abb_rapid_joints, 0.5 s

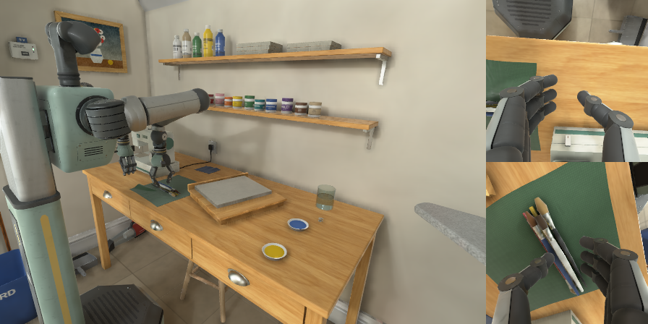R joints 99 5 -111 110 -69 2 35, 397 22 64, 0 -1 -100, -93 37 -1, 38, tips 0 -28 145, 23 27 147, 0 28 147, -23 27 147. L joints 108 58 -122 142 -72 -7 81, 329 254 82, -1 0 -100, 0 100 0, 30, tips 0 25 145, 23 -23 147, 0 -23 147, -23 -23 146. Torso joints 668. Base. Camera -264 -1041 551, 74 60 -30, 64 -77 3
T_ROB_R: MoveAbsJ [99.2,5.4,-110.5,109.9,-69.0,1.8,34.7], vmax, fine, tool0;
T_ROB_R: g_MoveTo 37.9;
T_ROB_R: Set_thumb [0.0,-28.0,145.1];
T_ROB_R: Set_index [23.0,26.7,146.7];
T_ROB_R: Set_middle [0.0,27.6,146.7];
T_ROB_R: Set_ring [-23.0,26.9,147.1];
T_ROB_L: MoveAbsJ [108.0,57.7,-121.8,142.4,-72.3,-6.8,80.9], vmax, fine, tool0;
T_ROB_L: g_MoveTo 29.7;
T_ROB_L: Set_thumb [0.0,24.6,145.1];
T_ROB_L: Set_index [23.0,-22.6,146.7];
T_ROB_L: Set_middle [0.0,-22.9,146.8];
T_ROB_L: Set_ring [-23.0,-22.9,146.5];
Set_torso [668.2];
Set_base [0.0,0.0,0.0];

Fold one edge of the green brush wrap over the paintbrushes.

T_ROB_R: MoveAbsJ [98.8,8.7,-109.1,117.4,-70.9,-0.5,59.2], vmax, fine, tool0;
T_ROB_R: g_MoveTo 30.4;
T_ROB_R: Set_thumb [0.0,-23.6,144.6];
T_ROB_R: Set_index [23.0,23.2,146.7];
T_ROB_R: Set_middle [0.0,23.8,146.6];
T_ROB_R: Set_ring [-23.0,22.1,146.7];
T_ROB_L: MoveAbsJ [106.2,49.5,-120.9,143.5,-70.4,-8.0,89.2], vmax, fine, tool0;
T_ROB_L: g_MoveTo 29.8;
T_ROB_L: Set_thumb [0.0,25.1,145.2];
T_ROB_L: Set_index [23.0,-22.8,146.6];
T_ROB_L: Set_middle [0.0,-22.9,147.0];
T_ROB_L: Set_ring [-23.0,-23.0,146.4];
